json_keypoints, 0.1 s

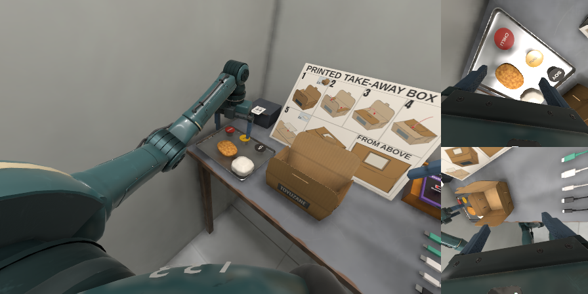R 401 -226 203, 19 43 -88, -35 -81 -47, 110. L 595 229 74, 0 0 -100, 0 -100 0, 110. Base. Head 26 42. Camera 105 37 459, 67 33 -66, 44 -90 0
{"right": {"points": [377.9, -277.5, 308.8, 423.5, -173.1, 233.6, 378.6, -278.6, 172.3]}, "left": {"points": [594.8, 228.9, 194.2, 594.9, 163.9, 74.2, 594.8, 293.9, 74.2]}, "base": [0.0, 0.0, 0.000], "head": [0.459, 0.727]}

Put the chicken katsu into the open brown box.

{"right": {"points": [377.5, -277.3, 309.0, 423.3, -172.9, 233.9, 378.4, -278.4, 172.5]}, "left": {"points": [594.7, 229.0, 194.4, 594.7, 164.0, 74.4, 594.7, 294.0, 74.4]}, "base": [4.3, -18.2, 0.037]}
